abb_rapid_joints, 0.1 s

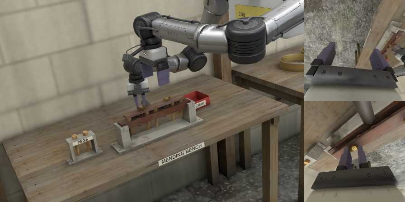R joints 5 27 -1 101 28 -105 121, 419 -383 188, -1 1 -100, -91 42 1, 20. L joints 80 15 -81 90 81 -96 73, 527 -1 437, 0 0 -100, 0 -100 0, 94. Torso joints 580. Base. Camera 1082 1049 862, -41 -82 -39, -86 49 -13
T_ROB_R: MoveAbsJ [4.6,26.8,-0.7,101.3,28.1,-104.7,120.8], vmax, fine, tool0;
T_ROB_R: g_MoveTo 20.4;
T_ROB_L: MoveAbsJ [80.3,15.0,-81.1,89.6,80.6,-96.2,73.4], vmax, fine, tool0;
T_ROB_L: g_MoveTo 94.0;
Set_torso [580.0];
Set_base [0.0,0.0,0.0];

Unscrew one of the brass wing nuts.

T_ROB_R: MoveAbsJ [4.9,18.8,6.8,101.6,19.1,-108.1,143.0], vmax, fine, tool0;
